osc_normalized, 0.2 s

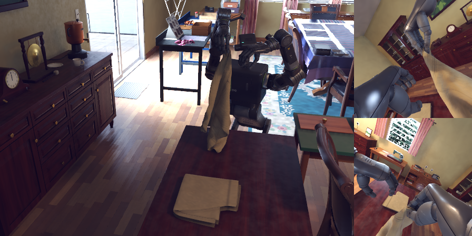R 575 60 583, 21 24 -95, 95 19 26, 0, tips 15 37 125, 21 50 126, 3 48 126, -13 47 122, -28 49 109. L 598 171 529, 27 -32 -91, -58 70 -42, 42, tips 15 -17 124, 21 -74 125, 4 -74 125, -13 -74 122, -28 -76 109. Base. Camera 2190 649 1026, -79 -43 -44, -48 88 0

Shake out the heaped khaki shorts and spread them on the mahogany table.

[-0.006, -0.013, -0.002, -0.018, -0.022, -0.014, 1.00, 0.000, 0.000, 0.000, 0.000, 0.000, 0.000, 0.000, 0.000, 0.000, 0.000, 0.000, 0.000, 0.000, 0.000, 0.000, -0.007, 0.063, -0.001, -0.031, 0.056, 0.028, 0.48, -0.001, -0.038, -0.001, 0.000, 0.049, 0.000, 0.000, 0.042, 0.000, 0.000, 0.052, 0.000, -0.004, 0.047, -0.001, 0.000, 0.000, 0.000]
